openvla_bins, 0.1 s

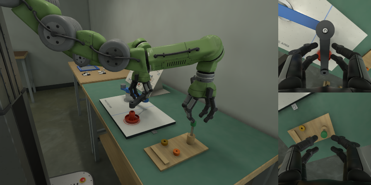R 224 94 615, -2 92 38, 99 -3 14, 34, tips 19 -25 147, 18 25 147, -18 25 147, -18 -26 146. L 7 23 850, -1 92 38, 86 21 -47, 36, tips 18 26 146, 18 -26 146, -18 -26 147, -18 25 147. Base. Camera 461, 2 -93 -38

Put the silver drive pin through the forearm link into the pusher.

128 134 130 127 129 128 70 128 128 128 128 128 128 128 128 128 128 128 128 128 128 128 128 128 128 72 128 128 128 128 128 128 128 128 128 128 128 128 128 128 128
